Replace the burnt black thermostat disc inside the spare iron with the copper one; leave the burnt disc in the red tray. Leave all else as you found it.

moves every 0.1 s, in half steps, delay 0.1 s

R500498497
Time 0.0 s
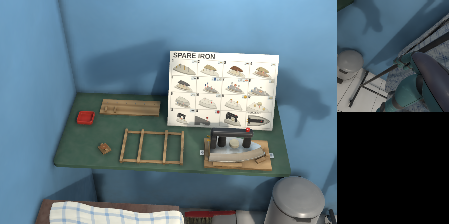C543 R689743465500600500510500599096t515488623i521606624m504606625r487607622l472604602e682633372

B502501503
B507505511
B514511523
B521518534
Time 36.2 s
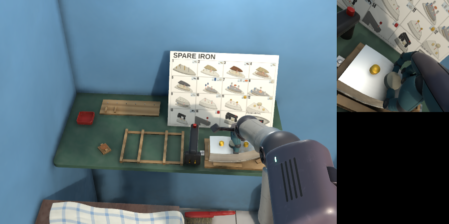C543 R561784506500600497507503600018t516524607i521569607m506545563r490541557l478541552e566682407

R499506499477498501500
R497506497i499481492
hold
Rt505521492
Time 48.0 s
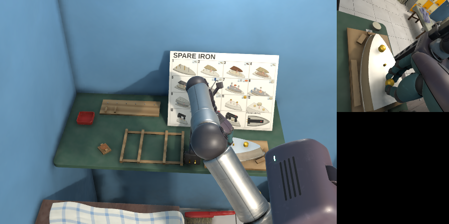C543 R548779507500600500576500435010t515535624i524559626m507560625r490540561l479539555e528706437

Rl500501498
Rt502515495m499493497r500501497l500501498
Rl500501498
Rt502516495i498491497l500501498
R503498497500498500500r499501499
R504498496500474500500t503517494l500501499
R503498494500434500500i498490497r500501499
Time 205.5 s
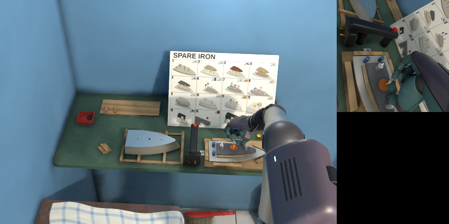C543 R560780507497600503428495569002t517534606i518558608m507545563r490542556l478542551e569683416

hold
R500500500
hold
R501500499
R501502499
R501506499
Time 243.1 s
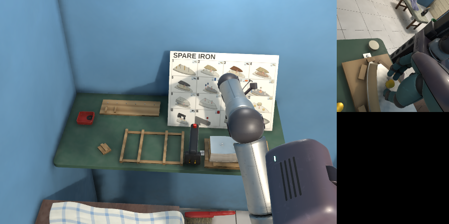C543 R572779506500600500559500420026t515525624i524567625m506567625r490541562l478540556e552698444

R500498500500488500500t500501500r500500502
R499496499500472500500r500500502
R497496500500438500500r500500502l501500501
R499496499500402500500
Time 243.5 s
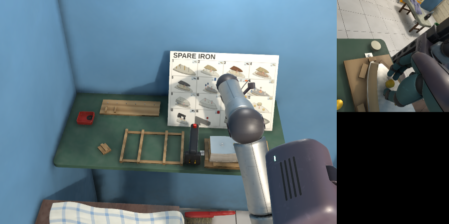C543 R572779506500600500570500428026t515526624i524567625m506567625r490541565l478540558e552696441

R500498500500374500500e529450413
R500498497500360500500r500499501l500499501
R499498499500354500500
R499498499501352499500
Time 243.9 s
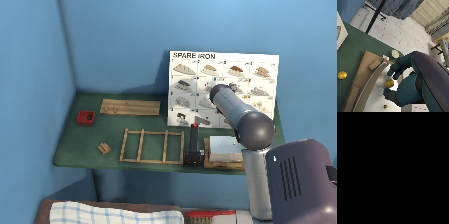C543 R572779506499600500598501483026t515526624i524567625m506567625r490540566l479539559e555690431

R499498499501352499500
R500498497503354500500
R500498497503366500500
R500498497503382500500
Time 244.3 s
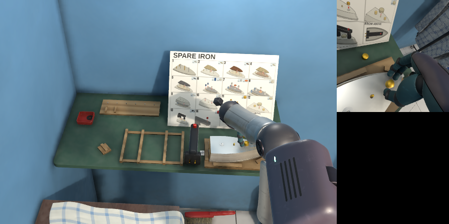C543 R572779506499600499580501560026t515526624i524567625m506567625r490540566l479539559e566684414

R500498497503396500500
R501498499503410500500
R503496500503424500500
R504496501503434500500
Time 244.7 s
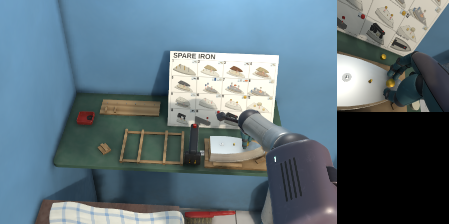C543 R571779506499600499533501594026t515526624i524567625m506567625r490540566l479539559e572682404

R504496501501440499500
R504498501501442499500
R503500500501440499500
R503500500500438500500
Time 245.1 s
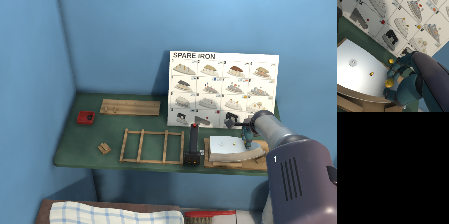C543 R571779506500600499500501600026t515526624i524567625m506567625r490540566l479539559e574682402

R503498500500436500500
R500498500501434501500
R499498501501428501500
R499498501501408501500
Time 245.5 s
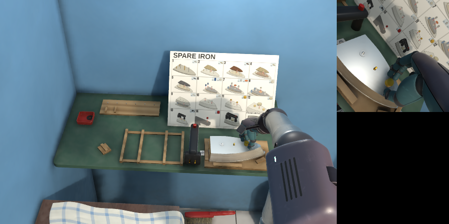C543 R572779506500600499465501594026t515526624i524567625m506567625r490540566l479539559e574682406

R499498501501388501500
R501498501501370501500
R501500501501360501500
R503500500501356501500
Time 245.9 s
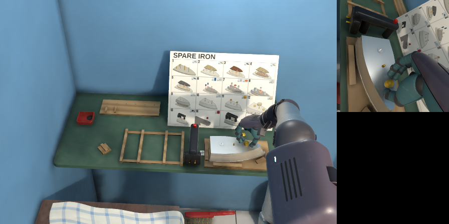C543 R571778506501600500417501556026t515526624i524567625m506567625r490540566l479539559e576684417

R501500499500354503500
R503500497499352501500
R503500497499352499500t500505500i500496500m500496500
R503502497499352499500
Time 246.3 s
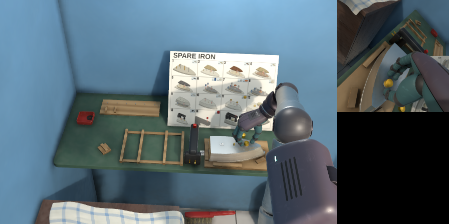C543 R571778506500600501402500478025t515526624i524567625m506567625r490540566l479539559e580690435

R501500499499362499500i500496500m500496500
R501500499499400499500t500504500i500496500m500496500
Rt500504500i500496500m500496500
R503498497499482499500t500504500i500496500m500496500
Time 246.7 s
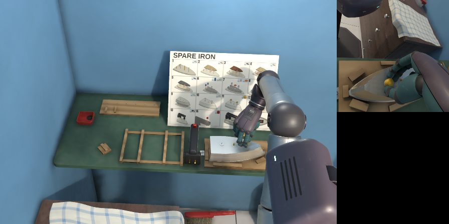C543 R571779506500600500441500419014t515532624i524561625m506561625r490540566l479539559e580697448

Rt500499500i500499500m500498500
R500500497500504500500t500505498i500498499m500498499r500500499
R500500497500512500500t501510497i499496499m500496498r500500497l501500498
R501500499500550500500t501515495i499494498m500494497
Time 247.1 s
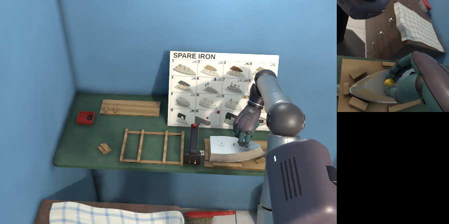C543 R571779506500600500442500419012t515533624i524560625m506560625r490540566l479539559e580698449

R501498499500592500500r500500497l501501497
R501498499500626500500t502514496i499494498r500500497l501500497
R500496497500642500500m499494498r500500497
R500496497501648501500r500500497l500500498
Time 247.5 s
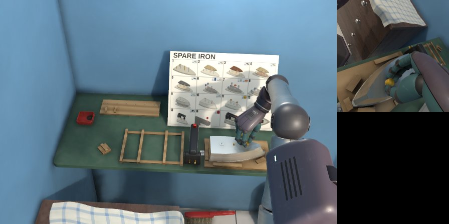C543 R572779506500600500406500465010t515534624i524559625m507559625r490540561l479539555e581693440

R500496497501650501500t502512496i499495498m499495498r500500497l500500498
R500496497501650501500t502509498i499496499m500497499l500500498
R499496499501648501500t502511497r500501498l500501498
R501496499501640501500t502512496i499495498m500496498l500501498
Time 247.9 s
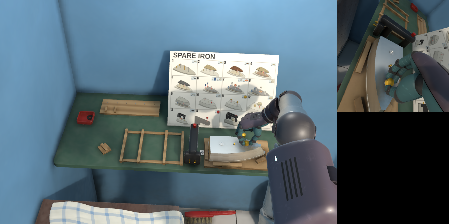C543 R572779506500600499412500547010t515534624i524559625m506559625r491540558l479540553e577685422

R501498499501632501500t502514495i499494498m500495498r499501498
R500498500503614500500r499501499l500501499
R500496500503592500500
R500496500503574500500r500502499l500501499
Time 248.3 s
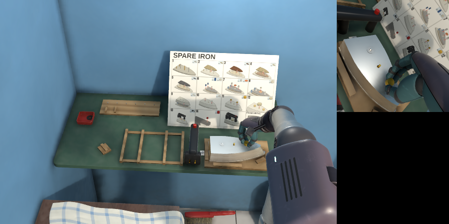C543 R572779506500600499455501589009t515535624i524560625m506559625r490541557l478541552e575682410

R499496501501564499500
R499496501500560500500t502510497i498494498m500495498
R499496501500560500500t502508498i499495499m500496498
R499496501501560501500t502509498
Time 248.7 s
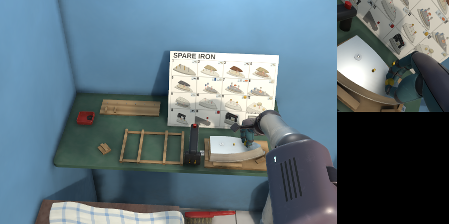C543 R572779505500600499494501600010t515534624i524560625m506559625r490543556l478541551e574682403

R499496501501558501500t502511497i499494498m499495498
R499498501501558501500t502513496m499494497
R500498503500558500500
R501498501500570500500t503513496
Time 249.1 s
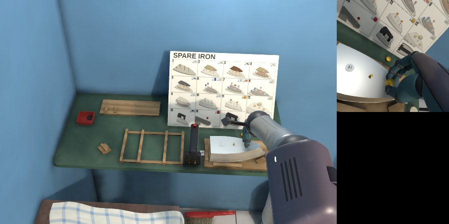C543 R571779506499600499522501597010t514534624i524559625m506559625r490543556l478541551e573682402

R501496501501586499500
R501496501501604499500
R503496503501620499500
R503496503500636497500
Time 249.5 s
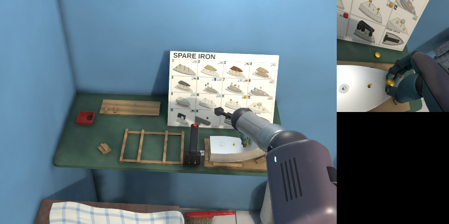C543 R571779506499600500564501576009t515535624i524559625m506559625r490543556l478541551e571682406

R503498500499644499500
R503498500499650499500
R503498497499650499500
R503498497497652500500
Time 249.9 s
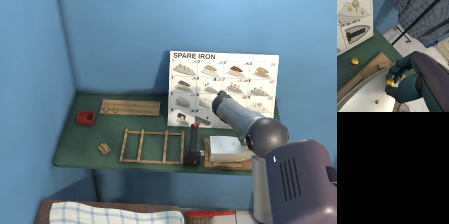C543 R571779506499600501600501498010t515534624i524559625m506559625r490543556l478541551e558688425

R503498497497650500500
R503498497496646502500t503511496i499495498m500496498
R503498497496610502500t501504499i500498499m500498499
R503498497496566502500t500499500i500501500m500501500
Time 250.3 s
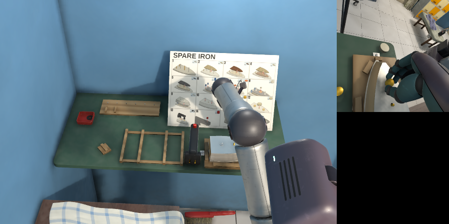C543 R571779506500600501574501433010t515534624i524559625m506559625r490543556l478541551e552694438

Rt500497500i500504500m500503500
R501498496499510501500t500496500i500506500m500505500
Rt501494499i500508500m500507500r500499504l501498502
Rt501495500i500505501l501498505
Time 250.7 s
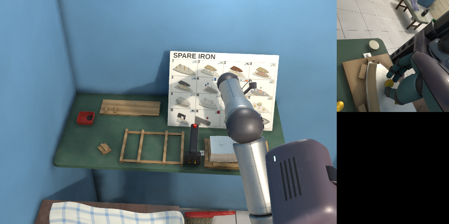C543 R572779506500600500560500420018t514530624i524563625m506562625r490543556l478541551e551698444

Rr500497505l500499504
Rt500499500m501501500r500499505l500499503
Rr500499505
Rr500501503l500500502
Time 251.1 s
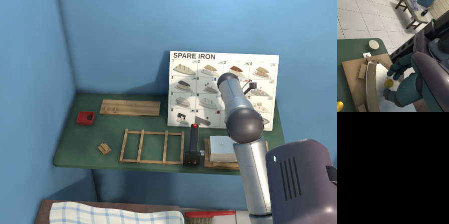C543 R571779506500600500560500420026t515526624i524567626m506567625r490540563l478539556e551698444

R501498499500488500500r500500502l500500502
R503498500500470500500
R503498500500432500500r500500501l501500502
R500498500501398501500
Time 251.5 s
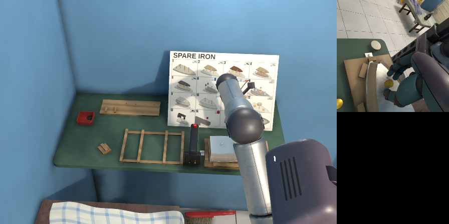C543 R572779506500600500567500425026t515526624i524567626m507567625r490540565l478539558e551697443

R499498499501372501500l500500502
R499496499501358499500l500500501
R499498499501354499500
R499498499501352499500
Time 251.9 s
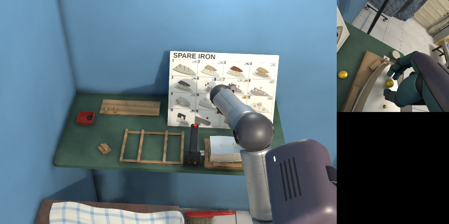C543 R572779506499600500600501495026t515526624i524567626m507567625r490541566l479539559e556688426

R500498497501352499500
R500498497501354499500
R500498497501368499500
R500498497503384500500
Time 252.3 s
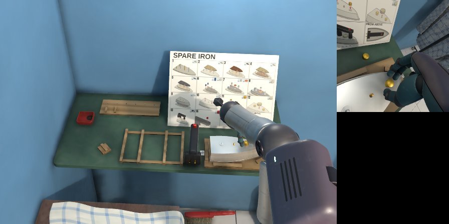C543 R572779506499600499578501562026t515526624i524567626m507567625r490541566l479539559e565683413

R500498497503398500500
R501498499503412500500
R503498500503426500500
R504498501503436500500
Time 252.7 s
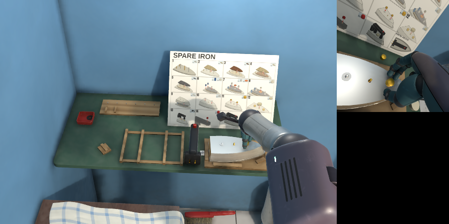C543 R571779506500600499533501595026t515526624i524567626m507567625r490541566l479539559e572682404

R504496501503440500500
R504498501501440499500
R503498500501440499500
R501498501500438500500
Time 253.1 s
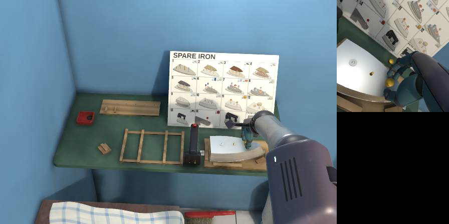C543 R572779506500600499499501600026t515526624i524567626m507567625r490541566l479539559e573682403

R501498501500436500500
R500498500501434501500
R500498500501426501500
R500498500501406501500
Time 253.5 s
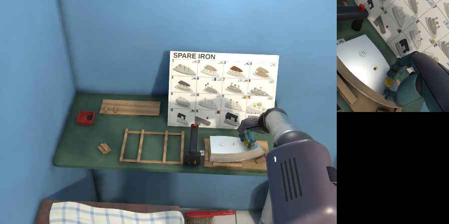C543 R572779506500600499465501593026t515526624i524567626m507567625r490541566l479539559e574682406

R500498500501386501500
R500500503501368501500
R501500501501360501500e531530616
R503500500501354501500
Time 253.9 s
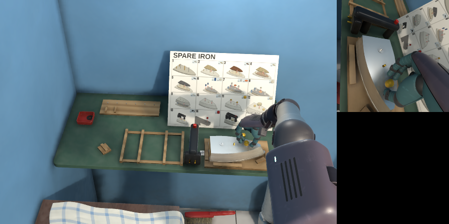C543 R571778506501600500416501555026t515526624i524567626m507567625r490541566l479539559e575684418

R503500497500354503500
R503500497499352501500
R501500499499354499500t500504500i500494499m500496500
R501500499499354499500
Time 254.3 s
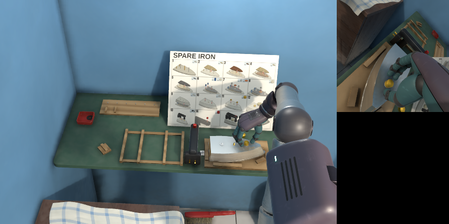C543 R571778506500600501403500476026t515526624i524567626m507567625r490541566l479539559e580690436

R501500499499364499500i500494500m500496501
R501500499499404499500t500504500i500496500m500496500
Ri500496500m500495500
R501498499499484499500t500503500i500495500m500494500
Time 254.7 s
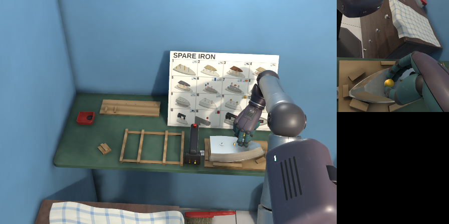C543 R572778506500600500441500419014t515531624i524560625m507561625r490541566l479539559e580697449

R501500499500498500500t500504500i500495500m500498500
R501500499500504500500t500503499i499499499m500499499
R501500499500514500500t501509497i499497498m499496497r500500498l500500498
R501500499500554500500t501513495i498495497m499493496r500500497l501500497
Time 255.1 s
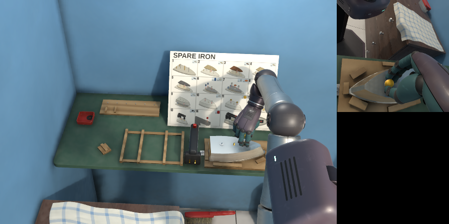C543 R572778506500600500442500419012t515532624i524558626m507560625r490541566l479539559e580698449

R500500497500596500500t501508498i499496499m499495498
R500498497500630500500i499496499m500497499r500500497l501501497
R500496497500644500500r500500497
R501498499500648500500t501509497m500496498l500500498
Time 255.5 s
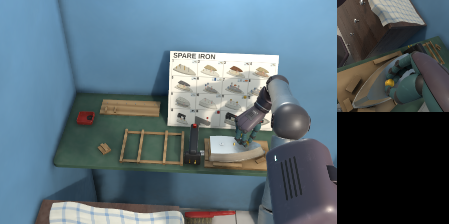C543 R571779506500600500409500458011t515533624i524558625m506559625r490540562l479540556e581694443

R501498499501648501500r500500497l500500498
R501498499501648501500l500500498
R501496499501648501500t501510497i499495498r500501497l500501498
R501496499501640501500t501511497m500495498l500501498
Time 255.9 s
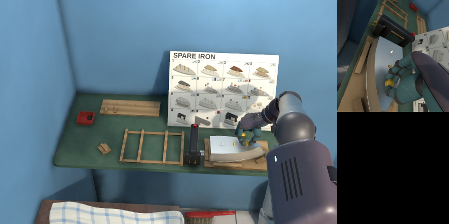C543 R571779506500600499408500539010t515533624i524558625m506559624r490540559l479540553e579686427

R503496497501630501500t502512497i499494498
R501498499503612500500r499501498l500501499
R501496499503590500500l500501499
R500496500501572499500t502510497r499501499
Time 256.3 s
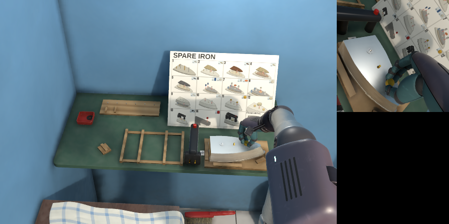C543 R571779506499600499456501590010t515534624i524558625m506560625r490542557l478541551e575682410

R501496501501562499500
R501496501501560499500
R500496500501558501500t502508498i498494498r500501499
R500496500501558501500t501505498i498495498m500495498
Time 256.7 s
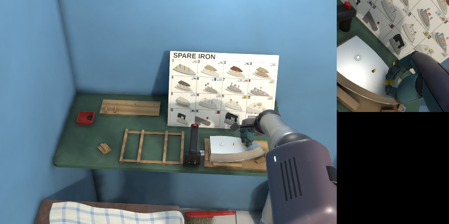C543 R571779506500600499490501600010t515534624i524559625m506560625r490542556l478542551e574682404

R500498500501558501500
R500498500500560500500t501507498i498494498
R500498500500560500500t502510498m500494498
R503498500500570500500t502511497i499493498m500493497
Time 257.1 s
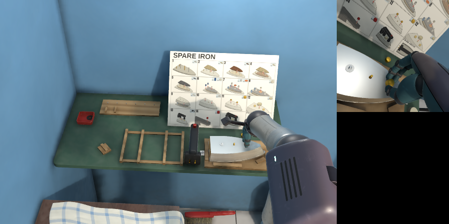C543 R571779506499600499522501597011t514534624i523558625m506560625r490543556l478542551e573682403

R503496500501586499500
R503496500501602499500
R501496501501620499500t502506498i499495498m499495498
R503498503501634499500
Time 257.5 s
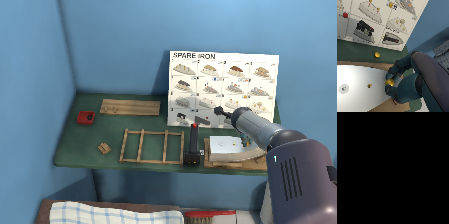C543 R571779506499600499565501576010t515534624i524558625m507560625r490543556l478542551e570682407

R503498500501644499500
R501498499500648500500t502509497m500496498
R501498499500650500500t502512496
R501498499499650501500t502513496i498495498m500495498
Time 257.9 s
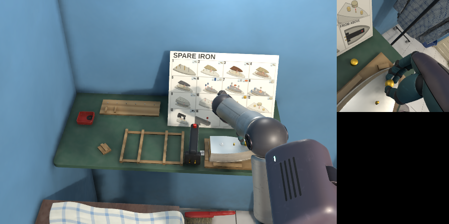C543 R572779506500600501600500507010t515532624i524557625m506559625r490543556l478542551e560686421

R501498499499650501500
R501498499499644501500t502510497m500495498
R501498499499608501500t501504499i500498499m500498499
R501498499499564501500t500499500i501501500m500501500
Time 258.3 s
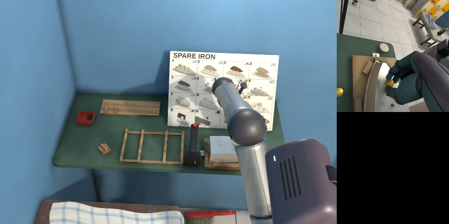C543 R572779506500600501573500432010t515533624i523558625m506559625r490543556l478542551e552694438

R501498499499528501500t500497500i501503500m500503500
Rt500495500i500505500m500505500
Rt500494500i500508500m500507500r500499502l500499501
Rt500496500r500498506l501498505
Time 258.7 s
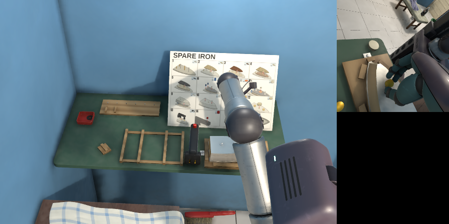C543 R571779506500600500559500419021t514528624i524563625m506564625r490543556l478542551e551698444

Rr500499504l500498504
Rr500499507
R501498499500492500500l501498503
R501498499500480500500i499500500r500499505
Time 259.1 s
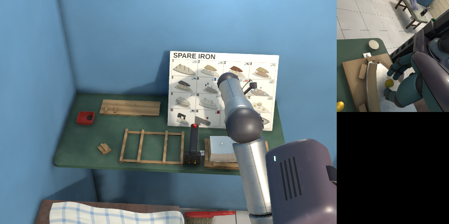C543 R572779506500600500559500419026t514526624i524567625m506567625r490541562l478540555e551698444

R500498497500452500500r500500502l501499503
R501500499500414500500r500500501
R500498497500382500500
R500498497500364500500l500501501
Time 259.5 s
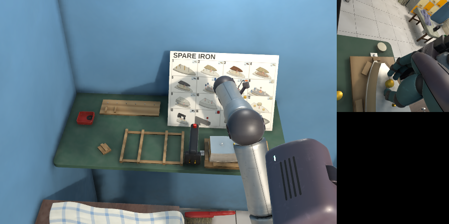C543 R572779506500600500586500448026t514526624i523567625m506567625r490540566l479538558e552694437

R500498497500356500500
R499498499501354499500
R499498499501352499500l500500501
R499498499503352500500
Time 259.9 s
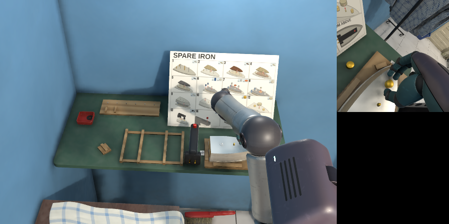C543 R572779506499600500599501516026t514526624i523567625m506567625r490540566l479539559e557687424

R500498497503360500500
R500498497503376500500
R500498497503390500500
R501498499503404500500
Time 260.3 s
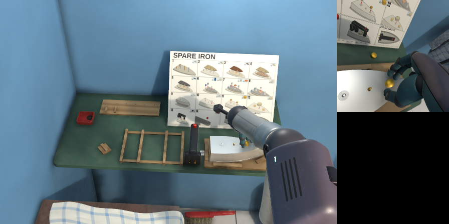C543 R571779506499600499561501579026t514526624i523567625m506567625r490540566l478539560e569682408

R503498500503420500500
R504496501503432500500
R504498501501438499500
R504498501501440499500
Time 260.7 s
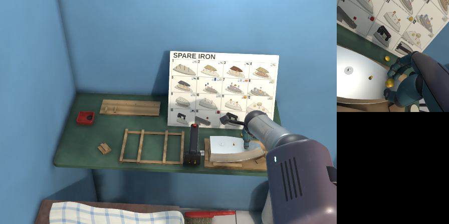C543 R571779506499600499520501598026t514526624i523567625m506567625r490540566l478539560e573682403

R503498500501440499500
R503498500501440499500
R503498500500436500500
R501498501501434501500
